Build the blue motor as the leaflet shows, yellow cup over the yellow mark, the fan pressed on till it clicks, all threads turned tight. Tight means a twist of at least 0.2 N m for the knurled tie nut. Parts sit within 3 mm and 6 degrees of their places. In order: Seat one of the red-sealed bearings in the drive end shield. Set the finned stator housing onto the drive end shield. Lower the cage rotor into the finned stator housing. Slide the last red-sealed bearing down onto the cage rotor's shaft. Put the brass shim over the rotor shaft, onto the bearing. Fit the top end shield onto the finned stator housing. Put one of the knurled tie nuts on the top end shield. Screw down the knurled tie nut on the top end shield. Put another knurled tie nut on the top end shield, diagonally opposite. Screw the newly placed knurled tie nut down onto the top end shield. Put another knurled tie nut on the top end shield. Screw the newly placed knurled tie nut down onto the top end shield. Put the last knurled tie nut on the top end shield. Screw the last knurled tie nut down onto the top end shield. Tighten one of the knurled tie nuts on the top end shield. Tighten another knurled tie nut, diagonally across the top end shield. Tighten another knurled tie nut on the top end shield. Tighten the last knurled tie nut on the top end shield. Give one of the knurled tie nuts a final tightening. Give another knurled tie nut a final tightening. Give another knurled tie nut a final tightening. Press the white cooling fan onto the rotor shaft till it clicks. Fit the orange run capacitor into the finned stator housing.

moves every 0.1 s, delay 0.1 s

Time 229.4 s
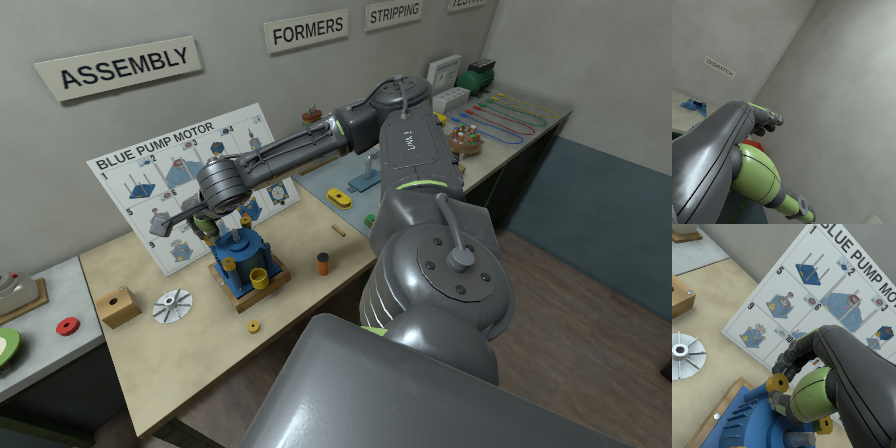C545 R431613354493600505429492570016t515530624i523562625m506561626r490543556l478541551e525549361 L372504197424517563565529570096t515512623i521394624m504394625r487393622l472396602e445523114 E435545

R500500499500554500500
R500500499500556499500e437500490
R499500499500556499500
R499500499500555499500e448495483
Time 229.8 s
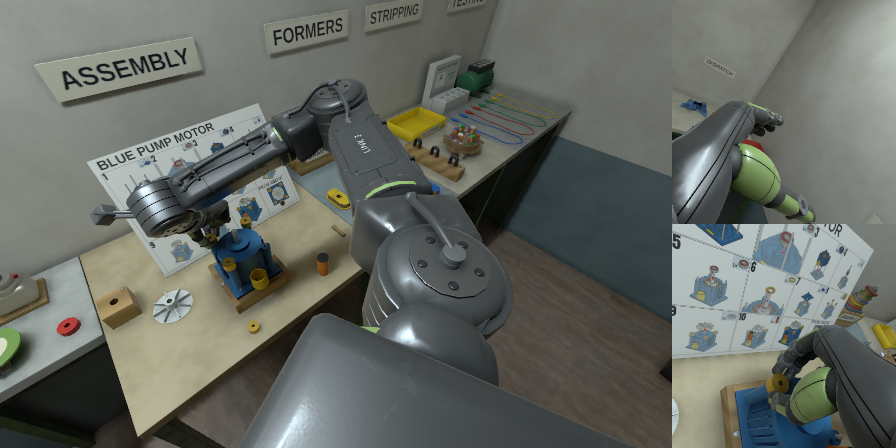C545 R431615354499600506512494599016t514530624i523561625m506561626r490543556l478541551e496551358 L372505197424517563565529570096t515512623i521394624m504394625r487393622l472396602e445524114 E435545

R500500498500539499500e463492486
R500499498500516499500
hold
hold
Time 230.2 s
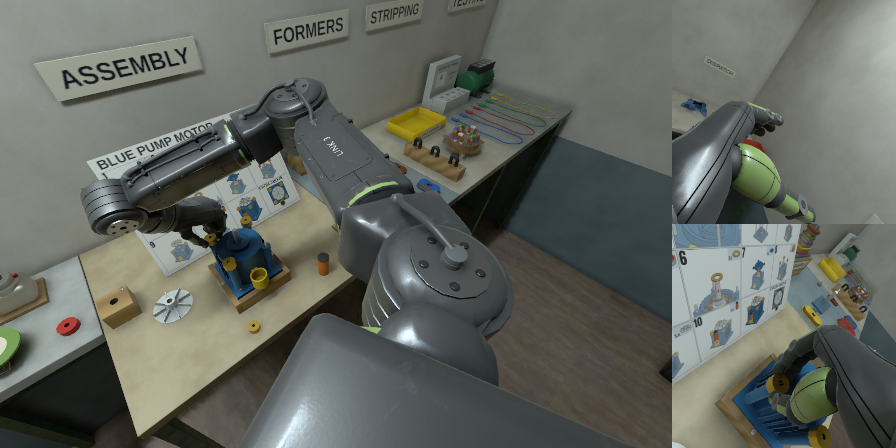C545 R431614354502600506546494589016t514530624i523561625m506561626r490543556l478541551e487548354 L372504197424517563565529570096t515512623i521394624m504394625r487393622l472396602e445524114 E435545

R501499499500497500500t502518494i499490497
R501499499500491500500t501508498i499495499m500495498
R501499500499472500500t500499500i500501500m500501500
R501499500498453500500t499497500i499502500m500503500e537492512
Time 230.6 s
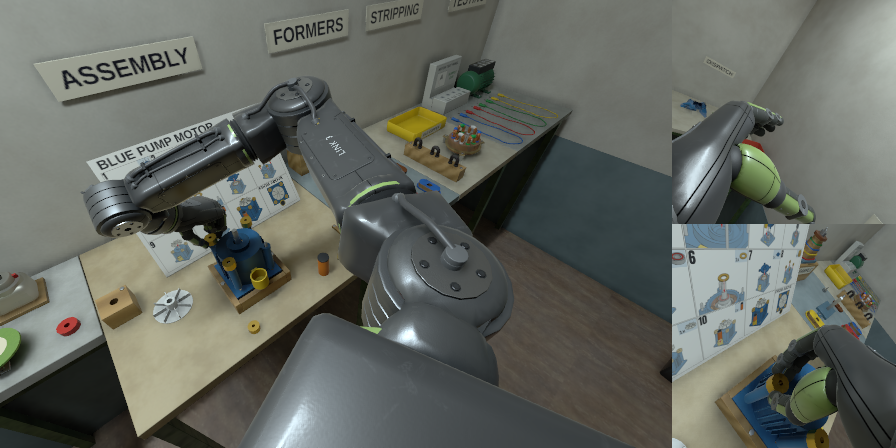C545 R431614354502600506535494593017t515530624i524562625m506562626r490543556l478541551e488548355 L373504197424517563565529570096t515512623i521394624m504394625r487393622l472396602e445524114 E435545

R502499500497445500500t500496500i500504500m500504500
R502499501495444499500
R502499501495444499500e560501507
R501498501497445499500t500501500m500503500r500499502l500499501
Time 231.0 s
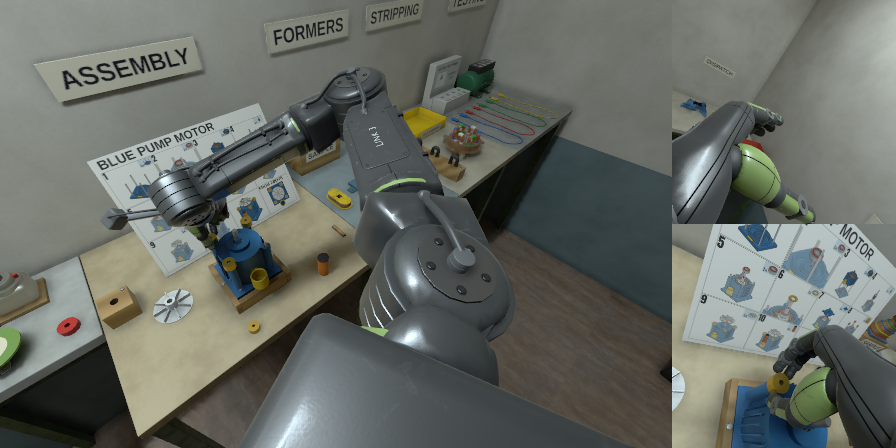C545 R431614354499600501456498590025t514526624i523566625m506566626r490543556l478541551e508546360 L372504197425516563565529570096t515512623i521394624m504394625r487393622l472396602e445524114 E435545

R501498500498451499500t500501500i500501500m500502500r500497503l501497503
R501498501499457500500r500498506l501498505
R501499501499461501500r500499504
R501500501500464501500t501500500r500500503l500500502
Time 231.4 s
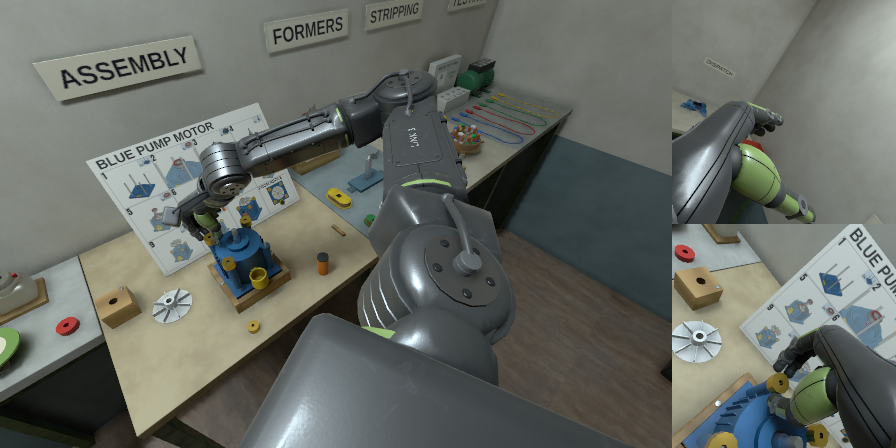C545 R431613354499600500408499539026t514526624i524567625m506568626r490540561l479539555e526547361 L372504197424516563565529570096t515512623i521394624m504394625r487393622l472396602e445523114 E435545

R501500501500467500500m500500499r500500502l500500502
R501499500500467500500r500500502
R500499500500467500500r500500502
R500499500500467500500r500500502l500500502
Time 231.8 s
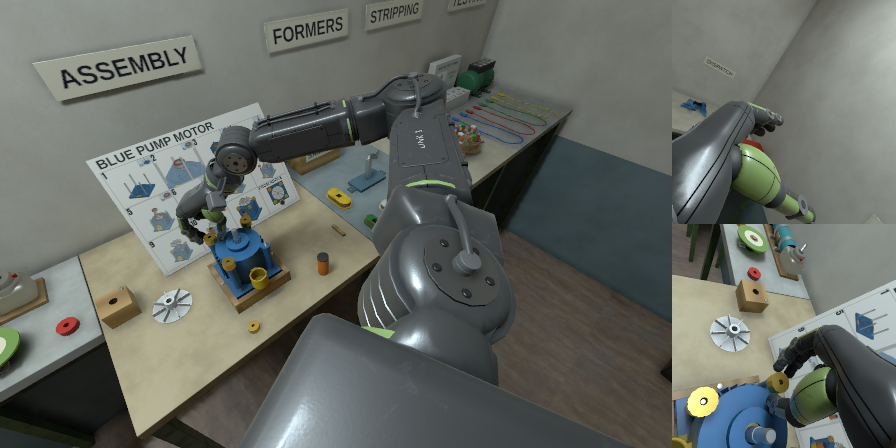C545 R431613355499600500401499484026t515526624i524567625m506567625r490540564l478539557e529549361 L372504197424517563565529570096t515512623i521394624m504394625r487393622l472396602e445523114 E435545

R500498500500466501500r500500502e487508502
R500498499500464501500r500500502e483515502 Le500501501
R501499499499457501500l501500501
R501500500498451502500
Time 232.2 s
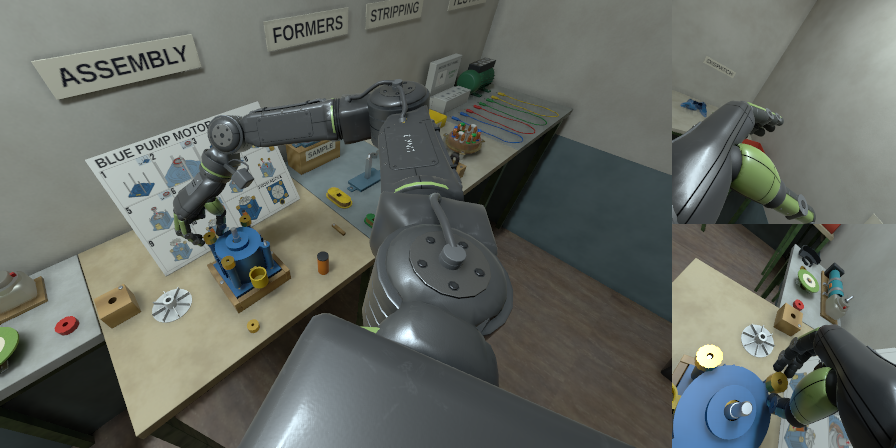C545 R431612355498600500419498442026t515526624i524567625m506568625r490540566l478539559e524551361 L372503197424517563565529570096t515512623i521394624m504394625r487393622l472396602e445523114 E435545

R500500500497446502500
R499500500496443502500
R499499499496443501500
R500499499498442500500e435502481
